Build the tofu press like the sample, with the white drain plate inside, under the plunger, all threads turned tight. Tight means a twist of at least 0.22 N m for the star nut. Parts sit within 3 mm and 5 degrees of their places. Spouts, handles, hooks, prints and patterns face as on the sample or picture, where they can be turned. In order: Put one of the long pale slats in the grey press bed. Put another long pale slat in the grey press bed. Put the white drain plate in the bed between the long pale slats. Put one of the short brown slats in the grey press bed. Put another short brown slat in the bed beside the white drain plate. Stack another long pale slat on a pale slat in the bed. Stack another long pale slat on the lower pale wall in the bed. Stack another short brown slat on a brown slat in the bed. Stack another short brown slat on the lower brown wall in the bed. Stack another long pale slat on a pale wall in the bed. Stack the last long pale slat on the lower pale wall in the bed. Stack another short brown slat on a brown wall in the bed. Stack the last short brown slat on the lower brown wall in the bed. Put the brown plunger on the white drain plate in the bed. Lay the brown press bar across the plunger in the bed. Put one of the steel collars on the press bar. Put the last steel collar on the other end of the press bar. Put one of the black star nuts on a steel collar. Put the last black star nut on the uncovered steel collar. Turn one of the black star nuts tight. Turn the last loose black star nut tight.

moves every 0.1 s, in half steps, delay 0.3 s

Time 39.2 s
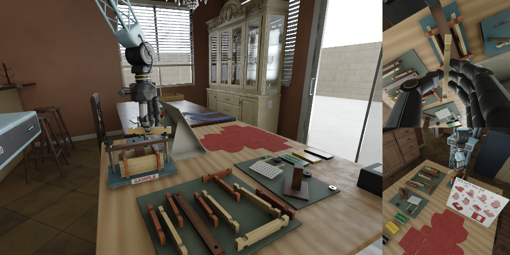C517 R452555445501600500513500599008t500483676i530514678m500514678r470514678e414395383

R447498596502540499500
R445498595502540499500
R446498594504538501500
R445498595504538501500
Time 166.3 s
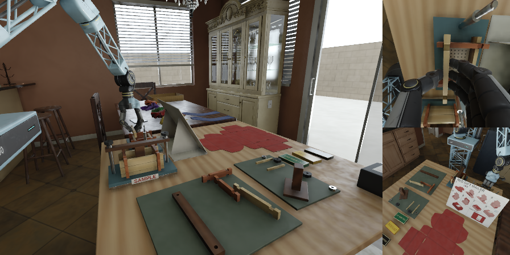C517 R414581514503600500592497538008t500483676i530513679m500514678r470514678e389424440

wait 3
R500502500
R500504498
R500506498
R500506498501502502500
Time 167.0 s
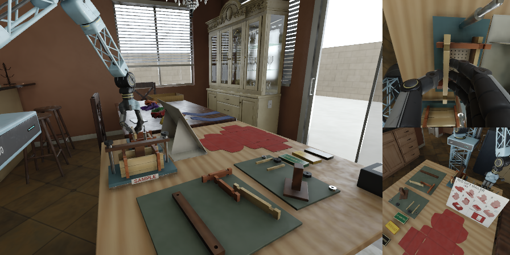C517 R414581514503600500592497538008t500483676i530513679m500514678r470514678e389425440

R500508500
R500510500
R500510500
R500508500
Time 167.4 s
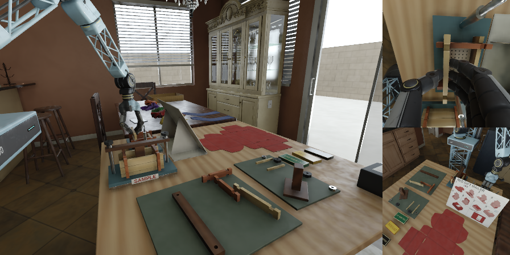C517 R414583514502600501593498537008t500483676i530513679m500514678r470514678e390425441

R502508499
R500510498
R500510500
R500510500
